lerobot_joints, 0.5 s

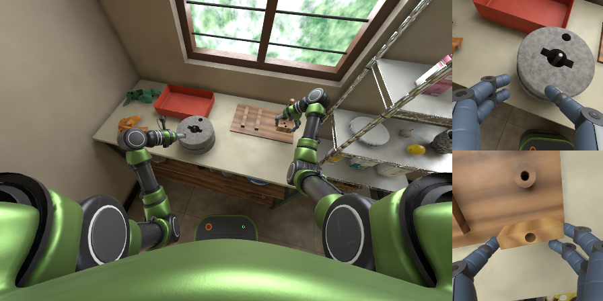R joints 19 31 79 41 -103 105, 640 -338 106, 0 0 -100, -37 -93 0, 74, tips 0 -46 145, 12 53 146, -12 37 147. L joints 18 -1 132 50 -101 83, 519 250 192, 61 2 -79, 3 -100 0, 47, tips 0 33 145, 12 -32 146, -12 -32 147. Torso joints 567. Base. Camera 100 0 795, 49 0 -87, 0 -100 0
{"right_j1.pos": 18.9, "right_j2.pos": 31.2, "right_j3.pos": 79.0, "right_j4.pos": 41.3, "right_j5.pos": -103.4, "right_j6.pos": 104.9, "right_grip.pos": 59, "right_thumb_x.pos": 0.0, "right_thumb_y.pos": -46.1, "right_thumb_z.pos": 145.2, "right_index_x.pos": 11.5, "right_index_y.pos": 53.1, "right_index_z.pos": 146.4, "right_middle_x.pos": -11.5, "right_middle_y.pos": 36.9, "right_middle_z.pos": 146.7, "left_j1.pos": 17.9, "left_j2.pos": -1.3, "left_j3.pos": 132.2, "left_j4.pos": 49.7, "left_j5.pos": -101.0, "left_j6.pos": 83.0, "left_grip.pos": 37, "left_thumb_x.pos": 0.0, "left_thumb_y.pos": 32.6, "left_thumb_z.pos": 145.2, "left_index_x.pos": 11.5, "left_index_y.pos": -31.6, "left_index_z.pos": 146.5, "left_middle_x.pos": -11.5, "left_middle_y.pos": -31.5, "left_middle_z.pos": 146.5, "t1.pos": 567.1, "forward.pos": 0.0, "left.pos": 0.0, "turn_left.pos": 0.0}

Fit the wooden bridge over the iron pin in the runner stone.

{"right_j1.pos": 19.0, "right_j2.pos": 31.7, "right_j3.pos": 79.9, "right_j4.pos": 41.6, "right_j5.pos": -104.5, "right_j6.pos": 105.9, "right_grip.pos": 47, "right_thumb_x.pos": 0.0, "right_thumb_y.pos": -35.9, "right_thumb_z.pos": 144.9, "right_index_x.pos": 11.5, "right_index_y.pos": 36.9, "right_index_z.pos": 146.5, "right_middle_x.pos": -11.5, "right_middle_y.pos": 36.9, "right_middle_z.pos": 146.6, "left_j1.pos": 17.9, "left_j2.pos": -1.3, "left_j3.pos": 132.2, "left_j4.pos": 49.8, "left_j5.pos": -101.0, "left_j6.pos": 83.0, "left_grip.pos": 38, "left_thumb_x.pos": 0.0, "left_thumb_y.pos": 32.9, "left_thumb_z.pos": 145.2, "left_index_x.pos": 11.5, "left_index_y.pos": -31.0, "left_index_z.pos": 146.4, "left_middle_x.pos": -11.5, "left_middle_y.pos": -30.9, "left_middle_z.pos": 146.4, "t1.pos": 567.1, "forward.pos": 0.0, "left.pos": 0.0, "turn_left.pos": 0.0}
